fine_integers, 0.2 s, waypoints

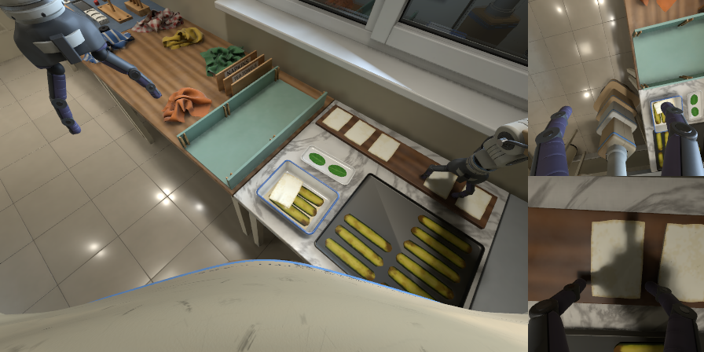R 406 -603 34, 10 -9 -99, -69 -73 -1, 87, tips 0 -52 146, 0 51 147. L 378 268 397, 0 0 -100, 61 -79 0, 126, tips 0 75 146, 0 -74 147. Base. Head 0 60. Camera 84 -2 663, 50 0 -87, 0 -100 0
40561,-60260,3449,28685,-11457,2037,8680,0,-5216,14621,0,5123,14696,37814,26847,39671,-29679,-10159,15,12610,0,7455,14602,0,-7401,14657,0,0,0,-10,10493

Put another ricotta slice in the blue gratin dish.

40633,-60240,2940,28674,-11451,2061,8724,0,-5233,14619,0,5158,14694,37813,26860,39668,-29687,-10162,22,12610,0,7455,14602,0,-7401,14657,1,3,0,-13,10469
